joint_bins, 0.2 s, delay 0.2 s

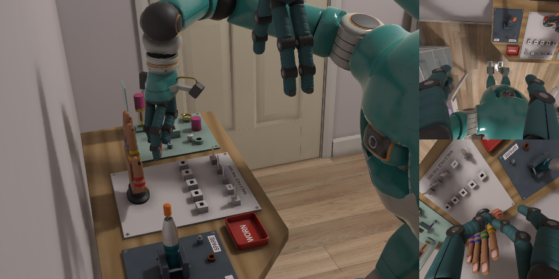R joints 124 66 -75 98 102 -93 5, 538 -161 956, 7 1 -100, 57 82 5, 19, tips 0 -3 143, 12 57 147, -12 8 144. L joints 163 64 -86 85 -48 114 -26, 417 139 1209, 0 0 -100, 0 -100 0, 126, tips 0 75 145, 12 -74 147, -12 -74 147. Torso joints 366. Base. Camera 668 794 1484, -20 -85 -49, -97 25 -5

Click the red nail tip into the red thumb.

127 124 128 120 125 129 123 8 128 128 128 128 128 128 128 128 128 128 128 128 128 128 128 128 255 128 128 128 128 128 128 128 128 128 128 128 128 128
